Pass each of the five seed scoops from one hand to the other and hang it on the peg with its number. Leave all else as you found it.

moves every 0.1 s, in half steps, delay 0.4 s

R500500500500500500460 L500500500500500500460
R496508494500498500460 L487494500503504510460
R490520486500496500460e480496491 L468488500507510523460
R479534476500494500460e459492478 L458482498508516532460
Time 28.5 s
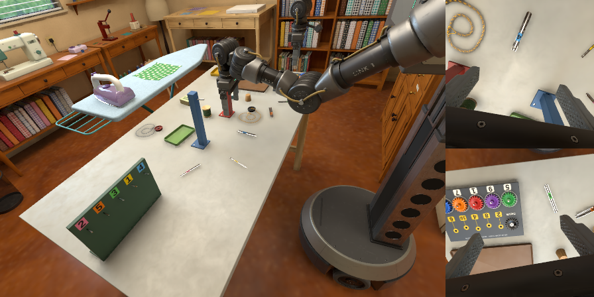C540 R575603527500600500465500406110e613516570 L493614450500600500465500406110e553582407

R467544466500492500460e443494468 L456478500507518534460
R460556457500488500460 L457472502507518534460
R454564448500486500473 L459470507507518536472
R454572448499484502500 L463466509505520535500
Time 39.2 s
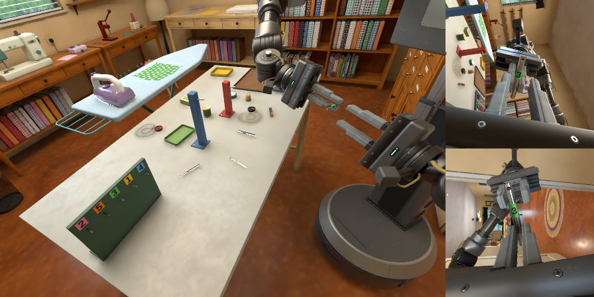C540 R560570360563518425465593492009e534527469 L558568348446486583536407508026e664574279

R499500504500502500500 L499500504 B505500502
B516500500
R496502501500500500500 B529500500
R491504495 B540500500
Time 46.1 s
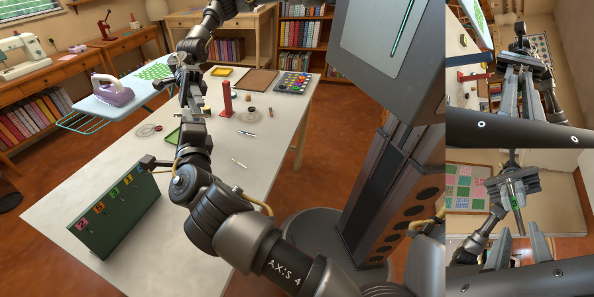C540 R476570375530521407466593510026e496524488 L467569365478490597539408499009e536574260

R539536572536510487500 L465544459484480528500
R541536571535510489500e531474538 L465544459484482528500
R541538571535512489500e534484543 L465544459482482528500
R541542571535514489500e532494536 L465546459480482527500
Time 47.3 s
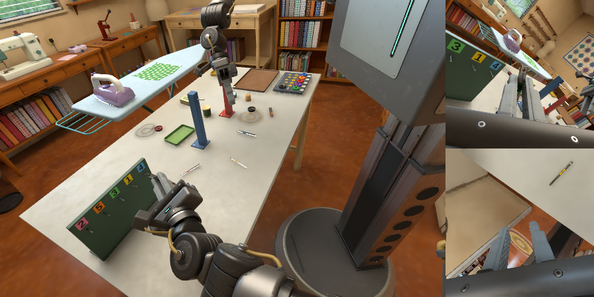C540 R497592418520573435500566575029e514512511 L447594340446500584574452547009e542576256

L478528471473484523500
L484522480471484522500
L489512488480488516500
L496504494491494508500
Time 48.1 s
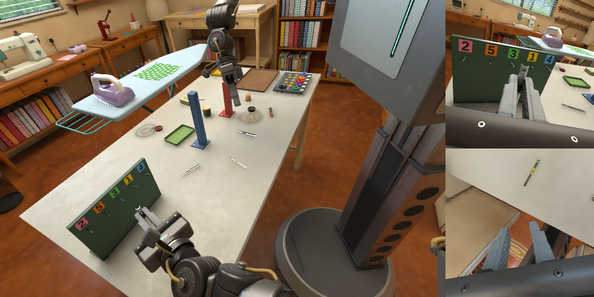C540 R500598425518580443506557582029e515512512 L436608327428507569569499572009e542578258

R510534520527518496500e490516492 L449548557492470491500
R518552534533522496500e487514489 L434554569492462487500
R523562544532522498500e487514487 L435542554491464489500
R531572551530522498500e494528498 L460524531494476492500
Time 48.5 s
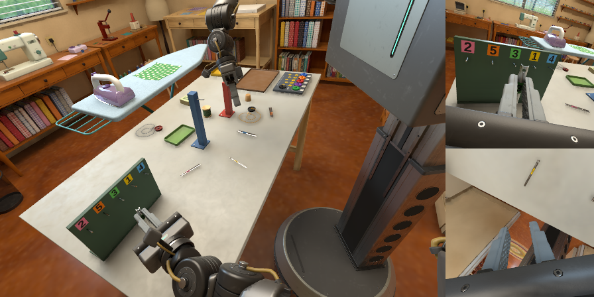C540 R500599425517582445508554584029e515513512 L434610328425508566566500575009e541579260

R536580555532522500500e498548499 Le492508523
R535586552531524502500e494550494
R528588543531524502500e483552482 L501500498
R516584533530524504500e477562469
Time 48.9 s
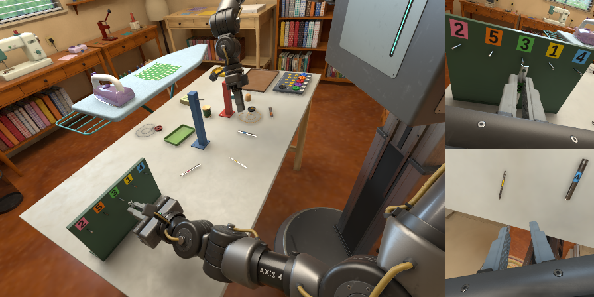C540 R504610432512591461522536591029e513515511 L423618339414516549549500587009e535585274

R509574524530524506500e470558458
R503554516529524508500e462542449
R501538509527524507500e457528439
R499520502518514504500
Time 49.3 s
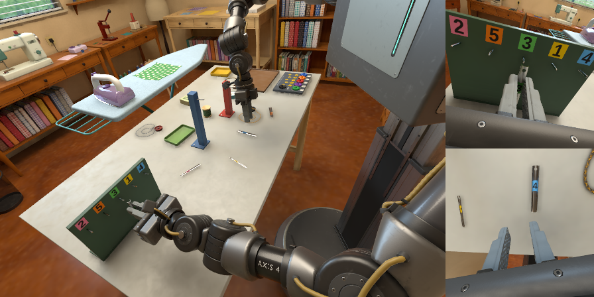C540 R511630443506598483539514591029e510529507 L423619339413518546547500588009e534586277

hold
hold
hold
hold
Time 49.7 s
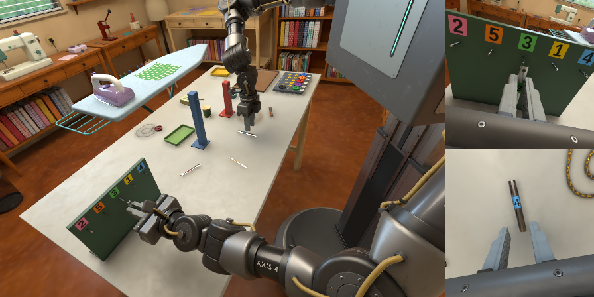C540 R511639445500600500553500585029e503536497 L422619339413517546547500588009e534586277

hold
hold
R502500501
hold
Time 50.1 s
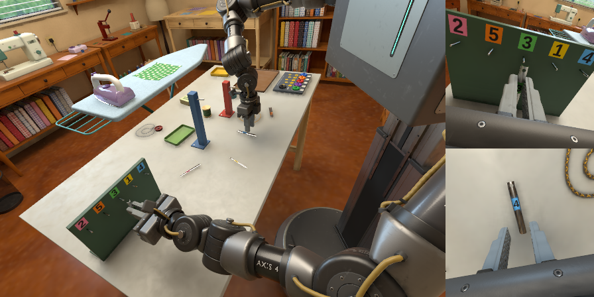C540 R511639446500600500553500585029e503536496 L422619339413518546547500588009e534586277

R502500501
hold
hold
R500516500500502500495 L487502506
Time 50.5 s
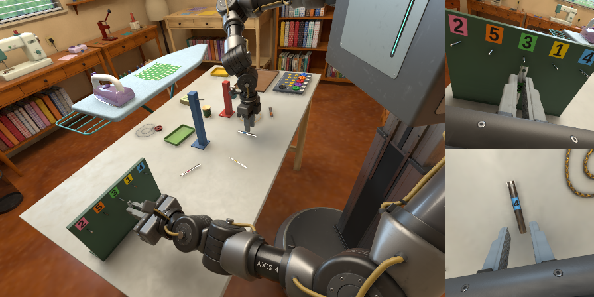C540 R511639445500600500553500585029e503536496 L422619339413517546547500588009e534586277

R502532501 L476502515
R502538501 L473502518
R499534502 L479504512
R500524500 L485504507
R501514498 L488502504
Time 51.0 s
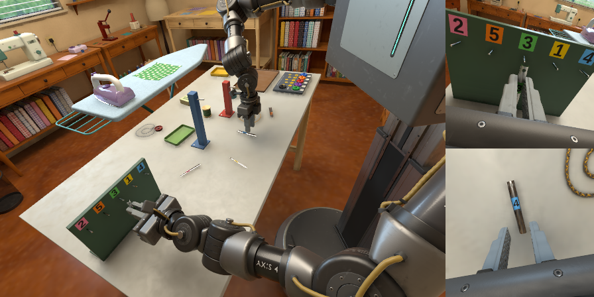C540 R511640445500600500553500585029e503537496 L422619339413517546547500588009e534586278

R501506498 L487500506
L487502508
L489502507
L492502506
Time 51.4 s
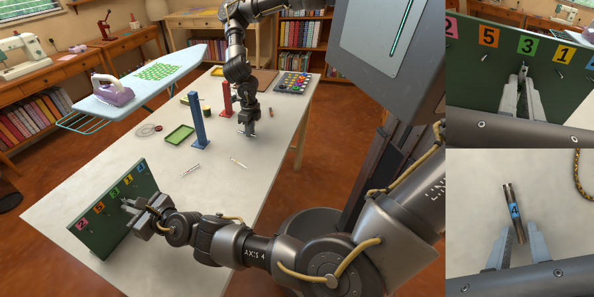C540 R511648446500600500553500585024e504542495 L416620342413517546547500588009e529585284

L495502502
hold
L500500500
hold
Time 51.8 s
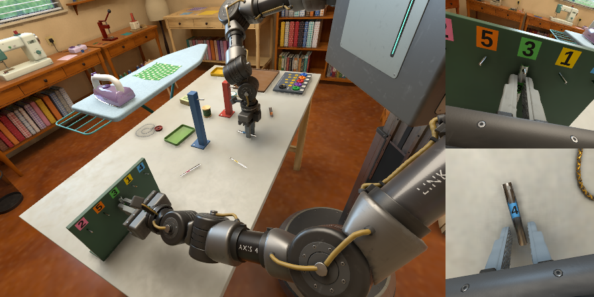C540 R511648445500600500553500585024e504542496 L414620344413517546547500588009e527584287

R500502500500500500476 L500500500500500500517
hold
hold
hold
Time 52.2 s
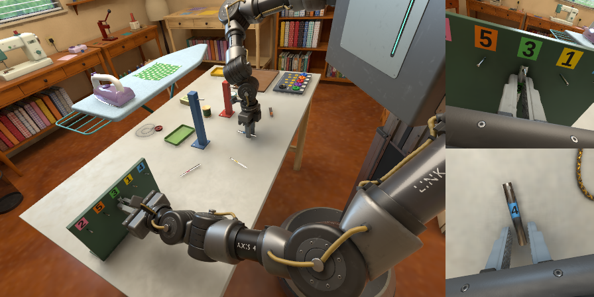C540 R511648445500600500553500585024e504542496 L413620344413517546547500588009e527584287

R500500500 L501500498
R500488500 L510498495
R501472498498498499500 L522494491
R501454492488490498500 L538486488509504499500
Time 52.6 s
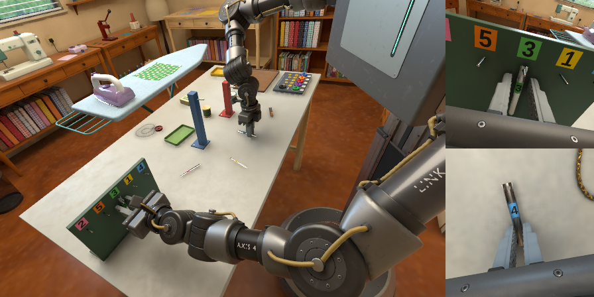C540 R511648445500600500553500585011e504542496 L413620344413517546547500588026e527584287

R498444487479480495500 L549480487519510494500
R497432478473476493500 L558472492527514490500
R497424472470476494500e529452544 L561464500531518489503
R495420466470474496500e527450539 L566458505534520488500
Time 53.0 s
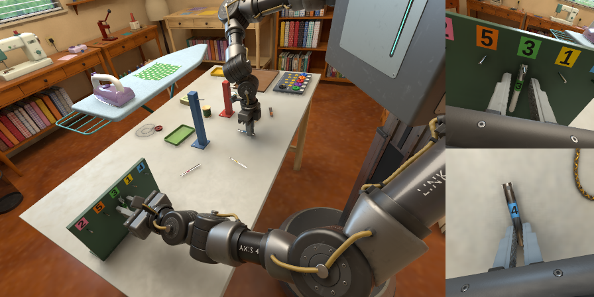C540 R511645445500600499553500585011e504541496 L415620343413518546547500588026e529585285

R494424462470476496500 L563456509532520486500
R493424459469476498500 L561452514531522483500
R491422457468476500500 L559450520531522483500
R490420454468478500500 L557448524529522482500
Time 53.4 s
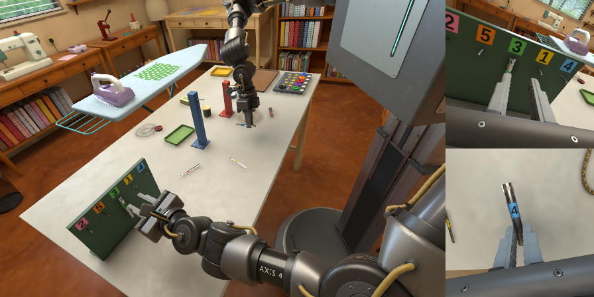C540 R510630440506598480537517591011e511529508 L429613342420513558555479581028e538585270

R488420449468478500500 L555448525529522482500
R483422439468478502500 L553446524527524482500
R476424433469478504500e490480492 L554448527526524479500
R471430425468480506500e481484481 L552446526526524479500e504488482
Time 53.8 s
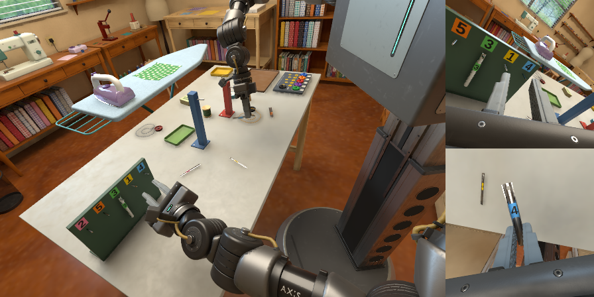C540 R509613432512591460521537591011e516523513 L442603345431507572562455564029e543583262

R465436416466482507500e473494474 L554446527525524477500e503486486
R461446411466482507500 L552444526522526478500
R459460410466482507500 L556450528522526478500
R456468411465484509500 L553446524520526477500
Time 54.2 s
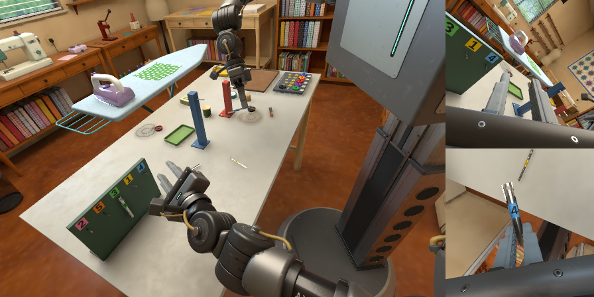C540 R506599421518582445508554584011e515520513 L452594350442502581563438546029e545582259

R458472414465486509500 L554450522519526475500
R462476419465488511500 L549454519519526475500
R464476424465488511500 L545462515517526476500
R467474430464488513500 L537472510513524479500
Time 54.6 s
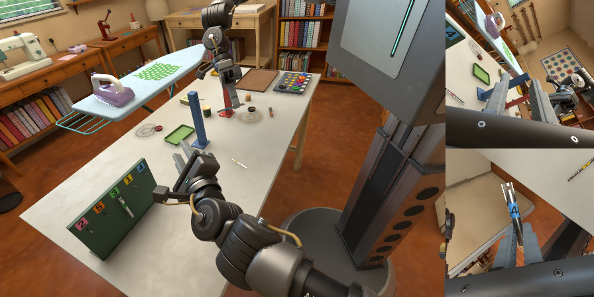C540 R497586400523566428492575566011e507522503 L465581356459494591556420520029e546579256

R471474437466490514500e481530464 L526480505510520482500
R476472445466492514500 L514490503506512489500
R483470458466492514500
R489472469464494513500
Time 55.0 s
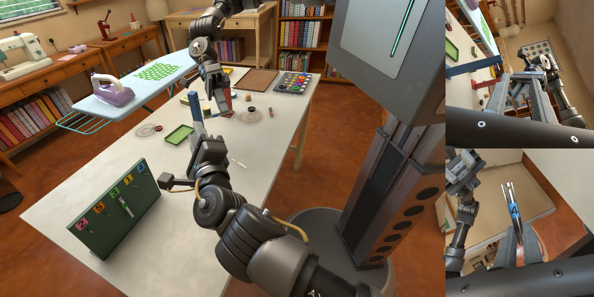C540 R489581383527548416480588544011e501529495 L475572360475489596543409500029e545578255

R493474478466496514500
R496486488478498507500
hold
R500500500
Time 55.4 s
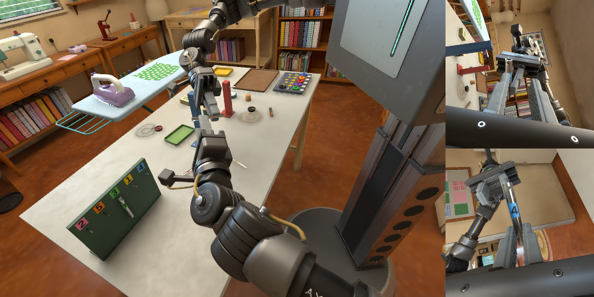C540 R484575373529531410470593522011e499534490 L477571360481487597536407494029e544577255

R500498500500500500500
L499498502500500500495
R500500500 L496496518
L492494531501502498500
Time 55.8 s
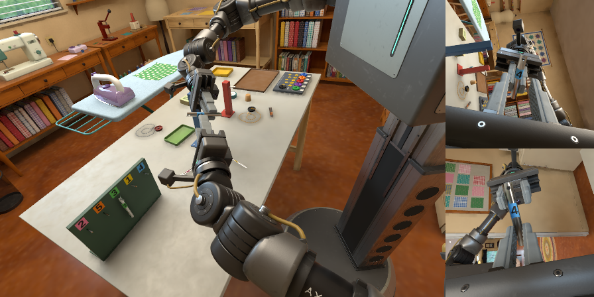C540 R483572370529518406465593507011e499539489 L477570361481487597536407494029e544577255

L492494537
L492496535
L495498528
L496498518
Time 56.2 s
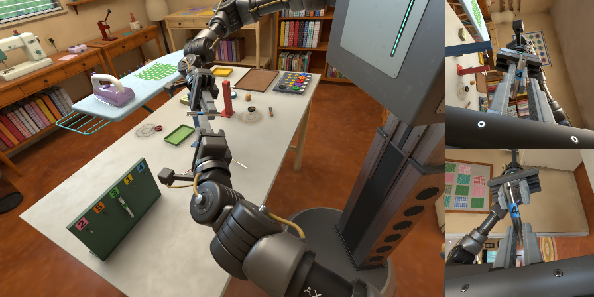C540 R483572370529518406464593507011e499539489 L477570362481487597536407494024e544577256

hold
hold
L500498500500500500476
hold
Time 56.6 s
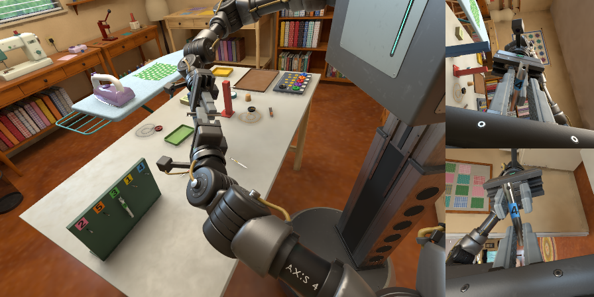C540 R483572370529518406465593507011e499539489 L475569369482486597535407494024e539579261

hold
hold
hold
hold
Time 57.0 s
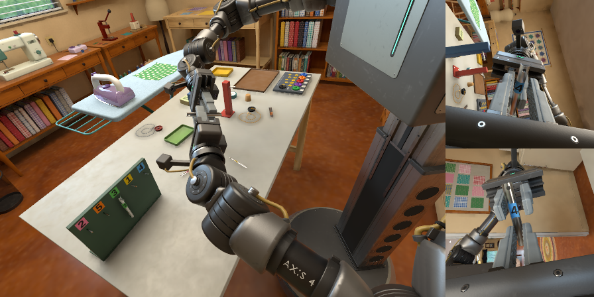C540 R483572370529518406465593507011e499539489 L475569370482486597535407494023e539579262

hold
hold
R500500500500500500517
hold
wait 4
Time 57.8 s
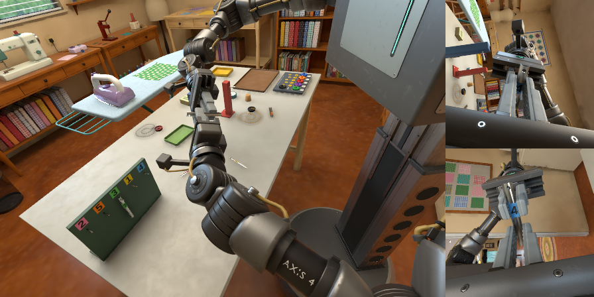C540 R483572370529518406464593507011e499539489 L475569370482487597535407494011e539579262

R501498504 L499502496
R498498512 L500508487
R496502524508500496500 L496516480498494506500
R497508533520504490500 L489528477493484514500
R502516539530506485500 L482540477487478521500
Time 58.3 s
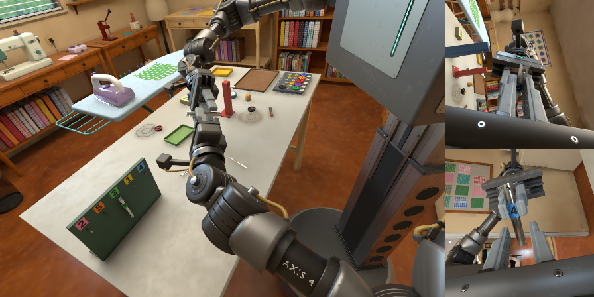C540 R483572370529518406464593507028e499539489 L475569370482486597535407494011e539579262

R507528541533508484500 L477548480485474525500
R512536538533508484494 L470552481483474524500
R516544535535510484500 L468554483483476524500
R516546527535512484500 L467554485482476523500
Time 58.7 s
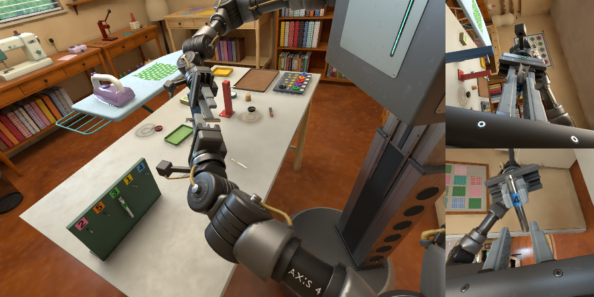C540 R482573375529523407468594513028e500537492 L473572366477488597540408498011e541579260

R519548519533514484500e493478496 L466556488480476523500
R520550515533514484500e492484491 L465554490480476523500
R521550512534514486500e487488483 L465554492478476522500
R521550505534516488500 L464554494478476520500
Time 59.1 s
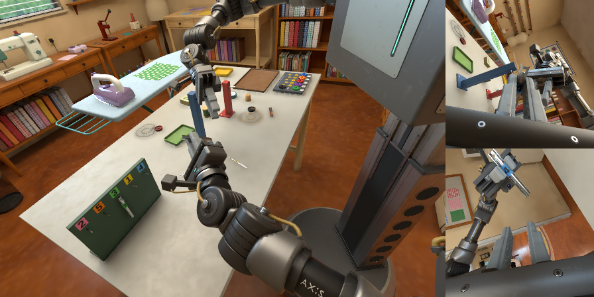C540 R485580383527542413480591537022e501531495 L468583362462493592554418516011e545582259

R523550501534518488500 L462552493476476519500
R525552502534518488500 L460550495475478519500
R527554503533518490500 L459548497475478519500
R528556503531520489500 L458548500475480519500
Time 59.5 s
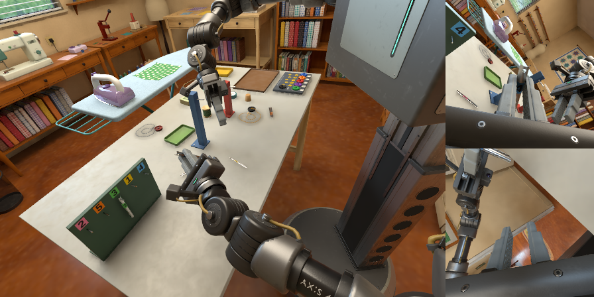C540 R489590386524559423495580559022e500528494 L460594360448499585563432538011e547585262

R529556508530522491500 L457548502473480516500
R527554513532522494500 L454544505471478516500
R524554517532522494500e482500460 L451538507470478515500
R521556520532524494500 L453534509470480515500
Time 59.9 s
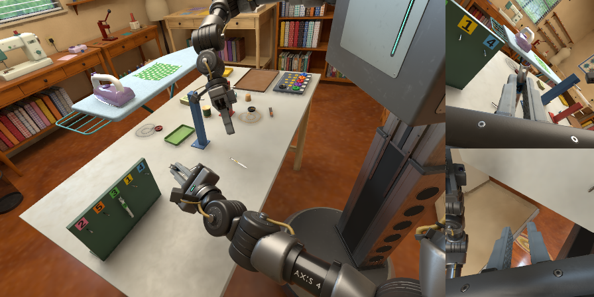C540 R494601387520574436510564576022e497528488 L452605359435505575563449558011e546589267

R516554522529524495500 L457526509470482513500
R511554525528526497500 L466516507469482511500
R506556527530526500500 L475510506467482510500
R501554528530526500500 L484506503474486508500
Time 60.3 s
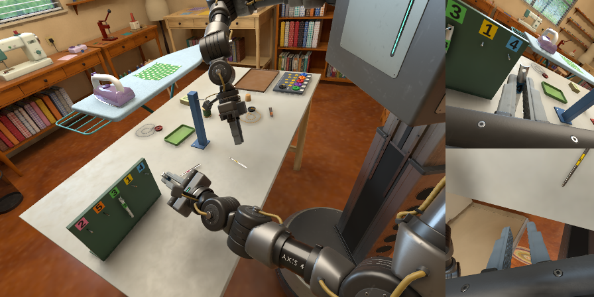C540 R499613389516586451527544585022e493529480 L442615360423511563558471576011e543592276

R495554528529526501500 L494502500488492504500
R490550524528526503500
R491544520528526503500
R490534516528528505500e488506435
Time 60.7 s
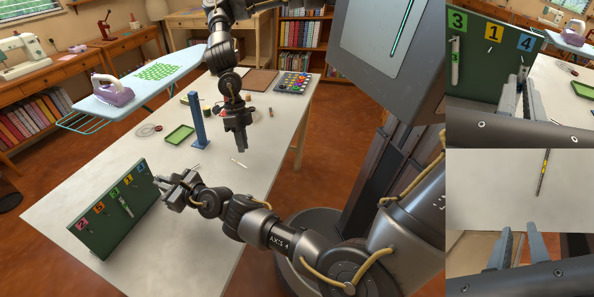C540 R502626395510595470546523586022e490533470 L434619362414517548549497587011e538593286

R494524513528528505500
R496514507521522505500 L500498500
hold
R499502502
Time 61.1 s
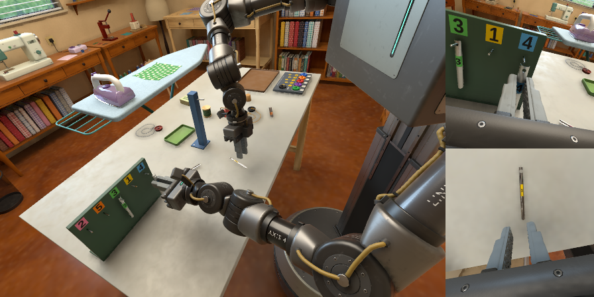C540 R500635399504599486560509580022e489536462 L434619361413518546547500588011e538593286

hold
hold
hold
R501516498500500500496 L487504506
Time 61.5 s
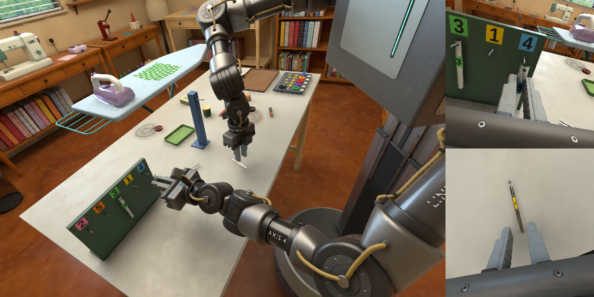C540 R499639401500600500571500570022e487537452 L434619361413517546547500588011e538594286

R501532498 L476506515
R502538501 L473504518
R500534500 L478504514
R501526498 L484502509
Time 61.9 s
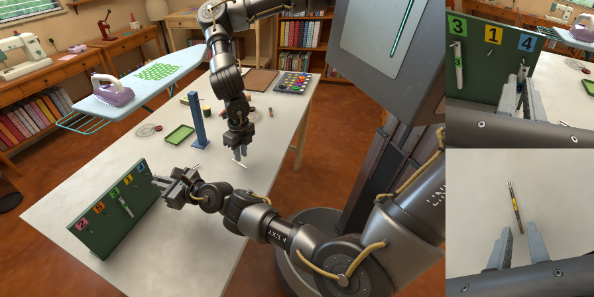C540 R499639401500600500571500570022e488538452 L434619361413518546547500588011e538593287

R501516498 L488500504
R501506498 L487500506
L489502509
L489504507
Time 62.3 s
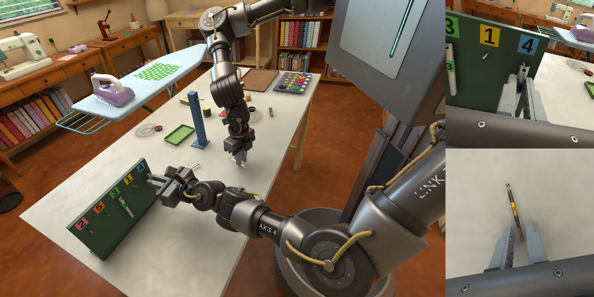C540 R499646401500600500571500570018e488543451 L429620364413518546547500588011e535593291

L492504504
R500502500502500501500
hold
hold
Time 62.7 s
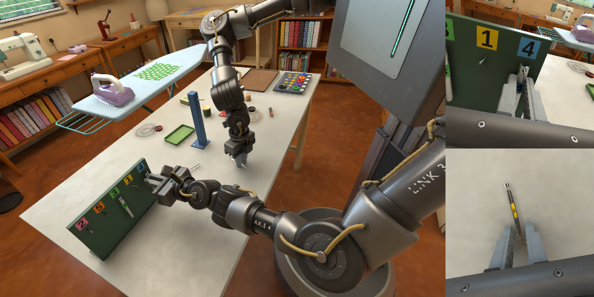C540 R499648401500600500571500570018e489544451 L426620366413517546547500588011e533592294

R500502500500500500482 L499500502500500500517
hold
hold
hold
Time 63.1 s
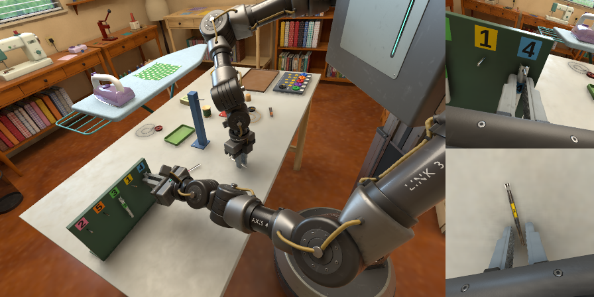C540 R499648401500600500571500570018e489544450 L425621366413517546547500588011e532592295

hold
hold
R502500501 L501500498
R502492501 L508498494
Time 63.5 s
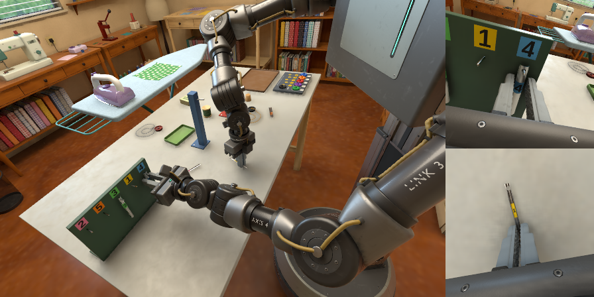C540 R499648401500600500571500570005e489544450 L425621366413517546547500588028e532592295

R501482498498498499500 L520494490
R502470494489488496500 L532490486510506497500
R504460489479478495500 L541484484519510494500
R505452485474474495500 L548476485526514492500
R506448481472472495500e504470556 L553470488531518489494
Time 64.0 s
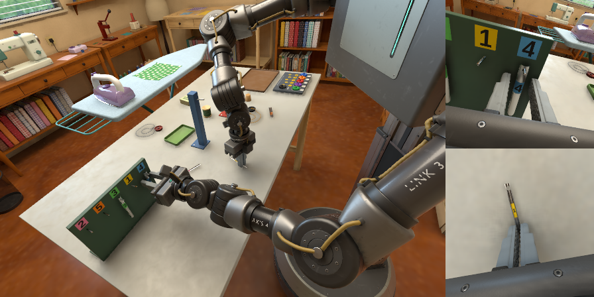C540 R499648401500600500571500570005e489544450 L426621366413517546547500588028e533592294

R503444478472472497500e505466554 L553462486532520486500
R500444475472474497500 L553456488532520486500
R498444474471474499500 L551452492532522486500
R496444475470474500500 L549452498531522483500
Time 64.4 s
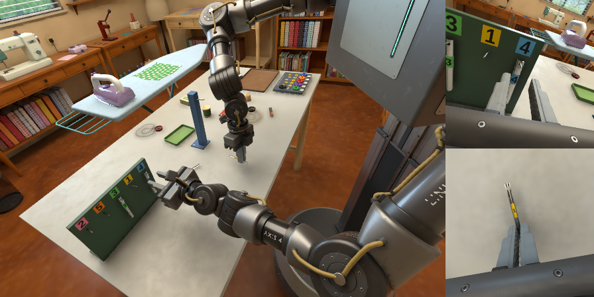C540 R500640399503599488561507579005e489539459 L434617363417515553552488585028e538593285

R491444476470474502500 L545446498529522482500
R488446475472476503500 L544446500527522482500
R485446476471476505500 L544444500528524480500
R482446477469476504500 L544444500528524480500
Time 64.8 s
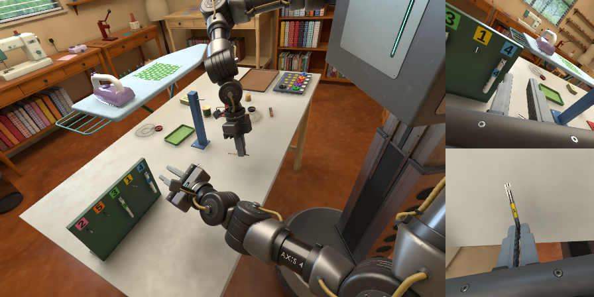C540 R500628394510595470545523586005e490533469 L445609361426509567560464571022e543591274

R481448481468476506500 L542444502526524479500
R479446480468478506500e510490527 L541444503524524479500
R479448482468478508500 L541446503522524478500
R479448482469480511500 L542446500523526476500
